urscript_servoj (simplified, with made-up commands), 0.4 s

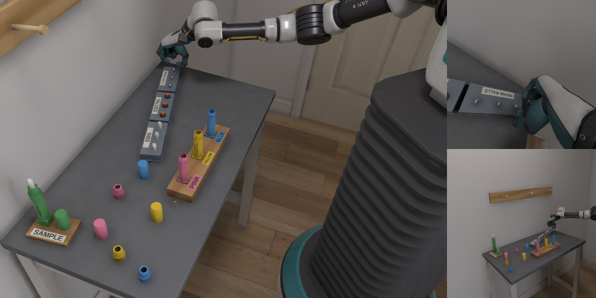R joints 21 46 58 23 -53 34, 449 -684 43, 0 0 -100, 65 -76 0, 12, tips 17 28 107, 18 67 107, 6 43 74, -10 40 66, -22 39 60. Torso joints 343. Base. Camera 817 430 833, -32 -63 -71, -91 41 5
servoj([0.3633, 0.8075, 1.0052, 0.4064, -0.9254, 0.5983])
rq_move(222)
set_thumb([0.017, 0.028, 0.107])
set_index([0.018, 0.067, 0.107])
set_middle([0.006, 0.043, 0.074])
set_ring([-0.010, 0.040, 0.066])
set_little([-0.022, 0.039, 0.060])
set_torso([0.343])
set_base([0.000, 0.000, 0.0000])

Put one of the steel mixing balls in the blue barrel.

servoj([0.3884, 0.7754, 0.9308, 0.3843, -0.8710, 0.5745])
rq_move(224)
set_thumb([0.017, 0.029, 0.106])
set_index([0.018, 0.067, 0.108])
set_middle([0.006, 0.043, 0.075])
set_little([-0.021, 0.039, 0.060])
